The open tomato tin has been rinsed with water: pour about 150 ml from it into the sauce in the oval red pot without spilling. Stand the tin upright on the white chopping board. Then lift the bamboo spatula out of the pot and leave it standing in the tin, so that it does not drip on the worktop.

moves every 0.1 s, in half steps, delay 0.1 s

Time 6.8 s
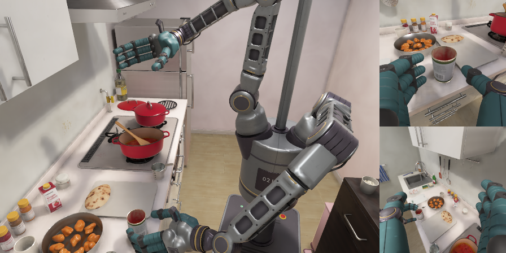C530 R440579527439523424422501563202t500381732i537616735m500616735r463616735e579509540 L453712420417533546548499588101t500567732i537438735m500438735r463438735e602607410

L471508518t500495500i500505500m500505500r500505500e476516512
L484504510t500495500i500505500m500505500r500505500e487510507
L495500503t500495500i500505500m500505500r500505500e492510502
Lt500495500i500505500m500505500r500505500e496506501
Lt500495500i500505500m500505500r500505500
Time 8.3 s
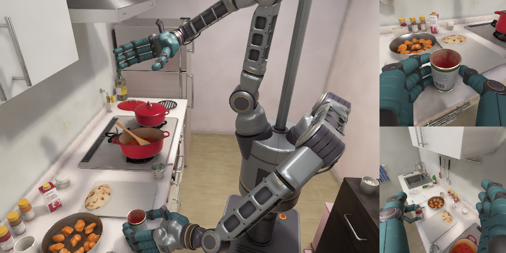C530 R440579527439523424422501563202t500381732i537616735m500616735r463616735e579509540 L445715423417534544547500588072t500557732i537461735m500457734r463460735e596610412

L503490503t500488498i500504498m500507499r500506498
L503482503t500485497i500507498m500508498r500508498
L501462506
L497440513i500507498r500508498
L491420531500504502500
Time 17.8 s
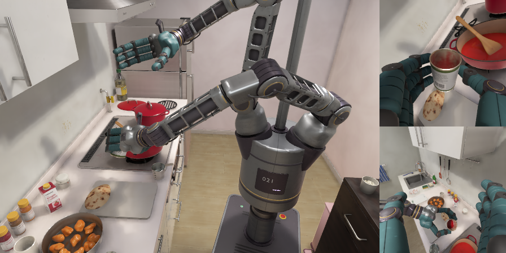C530 R440579527439523424422501563202t500381732i537616735m500616735r463616735e580509540 L413675509437550559578542547068t500555732i537462734m500459734r463461734e565575461

L529532410534496481500
L527538413536494480500
L526546415534494481500
L527560419530494486500
L526574423522494490500
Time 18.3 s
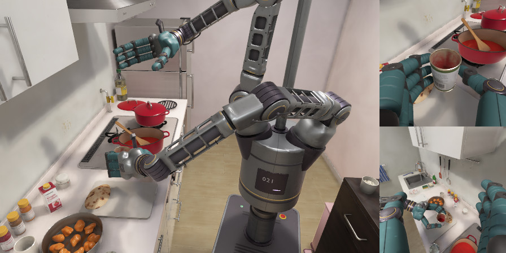C530 R440579527439523424422501563202t500381732i537616735m500616735r463616735e580509540 L419684487443542571580511559068t500555732i537462734m500459734r463461734e564593449

L522588434513494495500
L518588450504494499500
L512576474500494502500
L507558486
L505538495
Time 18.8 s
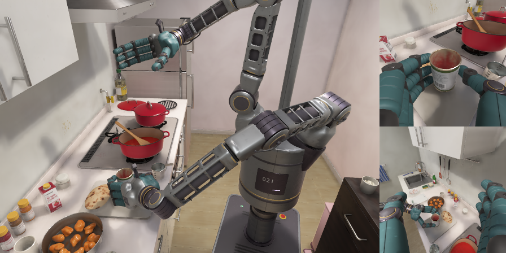C530 R440579527439524424422501563202t500381732i537616735m500616735r463616735e580509540 L424704472442536573578500562068t500555732i537462734m500459734r463461734e565614440

L503526497e493524506
L502516501e494512510
L503512503
hold
hold
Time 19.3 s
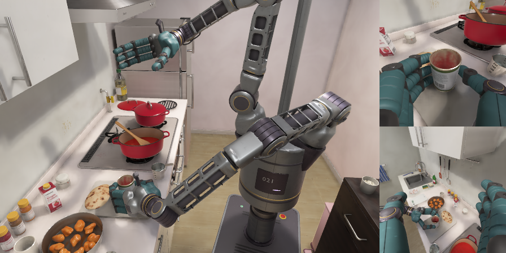C530 R440579527439523424422501563202t500381732i537616735m500616735r463616735e580509540 L424712472441536573578500563068t500555732i537462734m500459734r463461734e564620440

hold
hold
L502498501
Lt500494499i500503499m500503499r500503499
Lt500501500i500499500m500499500r500499500
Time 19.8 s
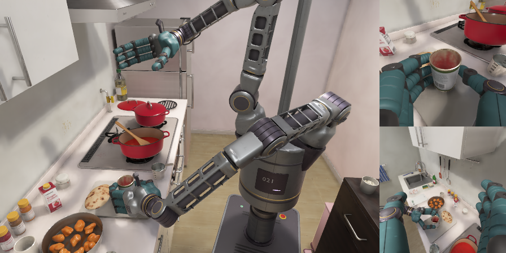C530 R440579527439523424422501563202t500381732i537616735m500616735r463616735e580509540 L424712471441536572578500563068t500555732i537462734m500459734r463461734e564620440

hold
Lt500501500i500499500m500498500r500498500
L502496501500498500500t500502500i500498500m500498500r500498500
Lt500503500i500496500m500497500r500497500
Lt500510500i500486500m500487500r500487500
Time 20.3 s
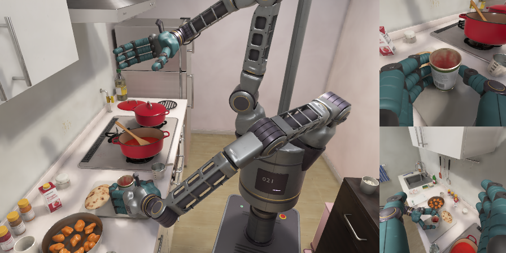C530 R440579527439523424422501563202t500381732i537616735m500616735r463616735e580509540 L424712471441536572577500563072t500558732i537459734m500457734r463458735e564619440

Lt500514500i500479500m500481500r500480500
Lt500513500i500480500m500482500r500481500
Lt500507500i500488500r500488500
Lt500501500
Lt500498500
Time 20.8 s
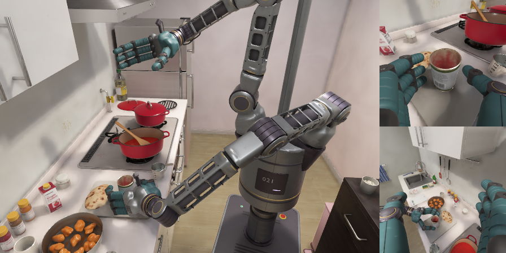C530 R440579527439523424422501563202t500381732i537616735m500616735r463616735e580509540 L424712471441536572577500564107t500572732i537436734m500436735r463437735e564619440

Lt500496500
hold
hold
hold
R499506511t500503500i500497500m500497500r500497500 L509492494503502503500
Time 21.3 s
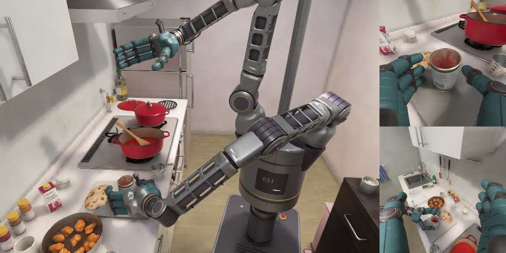C530 R440579527439523424422501563202t500381732i537616735m500616735r463616735e580509540 L424712471441536572577500564105t500569732i537435734m500435734r463435735e564619440

R493516520500500498500t500509500i500491500m500491500r500491500 L517486485505502505500
R486528533499500496500t500511500i500489500m500489500r500489500 L531476467
R481534540498500492500t500510500i500489500m500489500r500489500 L542460454
R475548554497500482500t500508499i500489499m500489499r500489499e415496530 L554444437500496500500
R469560564497500474500t500506499i500489499m500489499r500489499e395500535 L560432429500496500500
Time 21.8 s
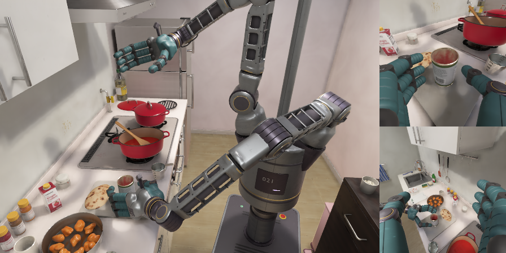C530 R437584532440525424422504563183t500392732i537604735m500604735r463604735e572508544 L428708466440533573577500564105t500568732i537435734m500435734r463435735e568617435

R461568572496500468500t500506500i500489500m500489500r500489500 L561426423500494500500
R459572573496500468500t500507500i500488500m500488500r500488500 L559422423500494500500
R459572574497500466500t500508500i500487500m500487500r500487500 L556424420502494500500
R461572574497500466500t500509500i500488500m500488500r500488500 L554430412502496500500
R461572572498500468500t500510499i500488500m500488500r500488500 L549444403502496500500e532480481
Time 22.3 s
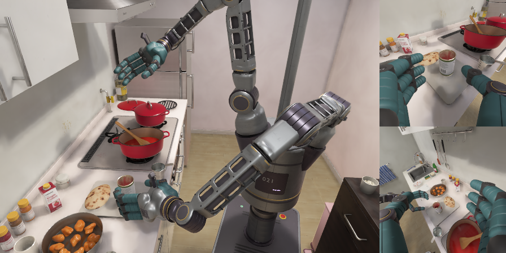C530 R427604551451538422426529560150t500404732i537582734m500582734r463582734e538512558 L443689445434533567571501570105t500568732i537435734m500435734r463435735e586595423

R458574571498502468500t500510499i500488500m500488500r500488500 L546458399500496500500
R458574571498502468500t500510500i500488500m500488500r500488500 L539472410500496500500
R458574571498502468500t500511500i500488500m500488500r500488500 L534484421
R458576571498500468500t500512500i500488500m500488500r500488500 L523492445502498500500
R458576571498502468500t500512500i500488500m500488500r500488500 L516496465
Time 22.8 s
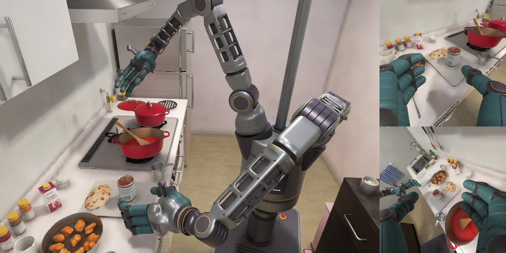C530 R417624568466549419437552558116t500419732i537564734m500564734r463564734e510525571 L453682422431534564569500573105t500568732i537435734m500435734r463435735e593594419

R458578569498502468500t500512500i500488500m500488500r500488500 L509498485
R459578566498502469500t500512500i500488500m500488500r500488500e411584556
R459578564498502469500t500512500i500488500m500488500r500488500
R459580564496502470500t500512500i500495500m500495500r500495500
R458582560496502470500t500512500i500496500m500496500r500496500
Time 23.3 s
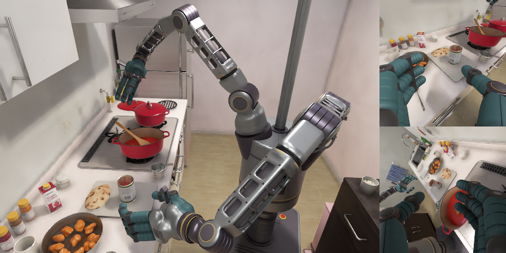C530 R407643584482554418453569556083t500435732i537547735m500547735r463547735e491542583 L454682419431534564568500573105t500568732i537435734m500435734r463435735e593595418

R459586558496502470500t500512500
R460586552496502470500t500512500
R462586545497502472500t500503500i500497500m500497500r500497500e447634567 L504496501
R469580531497502480500t500510498i500493499m500493499r500493499e467614556
R478566518498504490500t500504500i500501500m500501500r500501500
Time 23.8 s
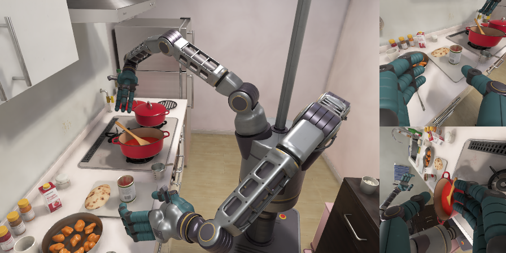C530 R398665597500555416475581553063t500451732i537543734m500543734r463543734e473574598 L454682419431534564568500573105t500568732i537435734m500435734r463435735e593595418

R488544501500504498500t500509498i500498499m500498499r500498499
R496524493t500500501i500503501m500503501r500503501
R500506494
Rt500497501
Ri500501500m500501500r500501500
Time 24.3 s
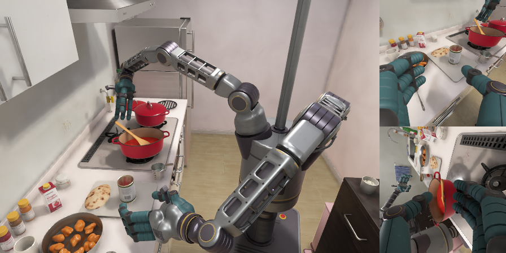C530 R394677598502554416480583552057t500456732i537542735m500542735r463542735e469586602 L454682419431534564568500573105t500568732i537435734m500435734r463435735e593595418

hold
L502496501
hold
hold
hold
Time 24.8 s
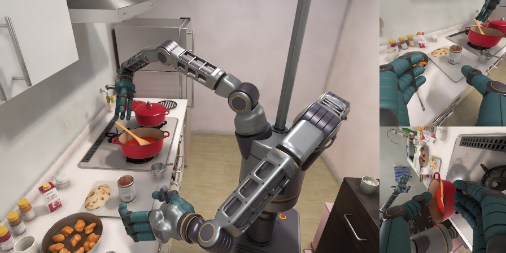C530 R394676598501554416480582553059t500455732i537543735m500543735r463543735e470585602 L454682419431533564568500573105t500568732i537435734m500435734r463435735e593595418

R502496501
hold
hold
hold
R505498495t500505500i500494500m500494500r500494500
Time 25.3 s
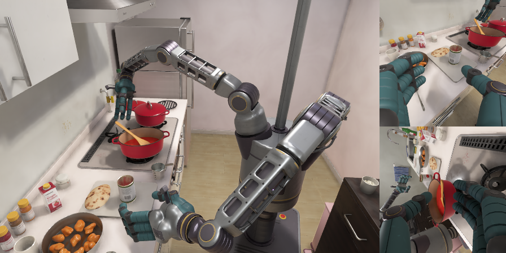C530 R394676598501554416480582553059t500455732i537543735m500543735r463543735e470585602 L454682419431533564568500573105t500568732i537435734m500435734r463435735e593595418

R505500488
R506506476t500505500i500494500m500494500r500494500
R506510466502502500500t500505500i500494500m500494500r500494500
R505518455503502497500t500505500i500495500m500495500r500495500
R504522451t500505500i500494500m500494500r500495500
